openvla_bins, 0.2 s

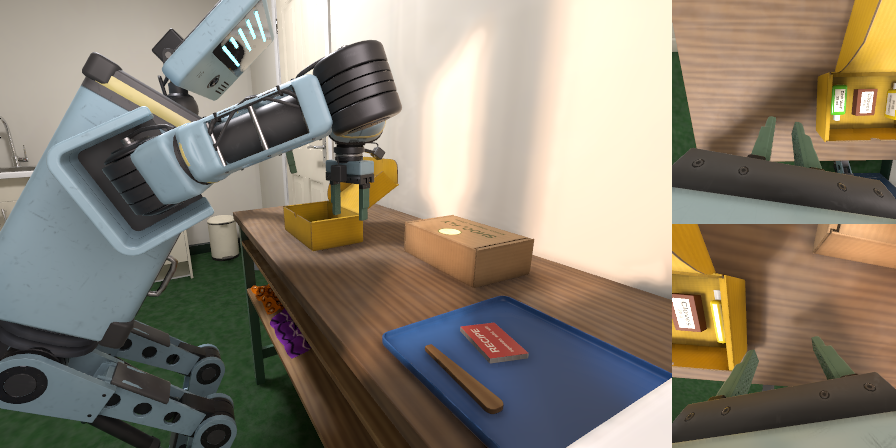R 32 -28 797, 2 96 26, 70 17 -69, 75. L -145 -186 1135, 19 92 33, 20 29 -93, 24. Base. Camera 297, -3 -96 -26

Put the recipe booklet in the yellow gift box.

149 141 88 128 102 120 174 128 128 128 128 128 128 56 128 128 128
